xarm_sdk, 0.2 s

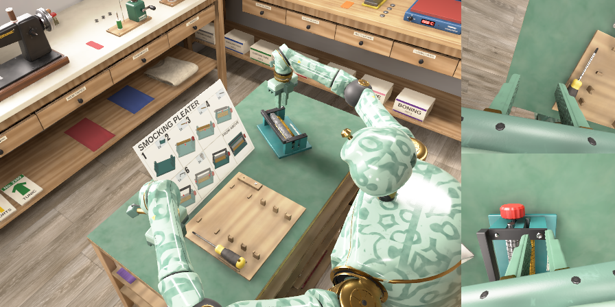R 578 -510 99, 0 0 -100, -43 -90 0, 22. L 542 260 184, 0 0 -100, 0 -100 0, 52. Base. Camera 107 659 1097, 37 -60 -71, -87 -49 -4
right.set_servo_cartesian([578.4, -510.4, 99.5, 179.7, 0.1, -25.5])
right.set_gripper_position(168)
left.set_servo_cartesian([542.3, 259.7, 183.6, 179.9, 0.1, 0.1])
left.set_gripper_position(403)
base.move(0.0, 0.0, 0.0)

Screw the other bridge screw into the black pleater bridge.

right.set_servo_cartesian([576.9, -500.3, 128.3, 179.7, 0.2, -13.8])
left.set_servo_cartesian([542.1, 259.7, 183.8, 180.0, 0.0, 0.1])
base.move(-0.1, 0.0, 0.0)
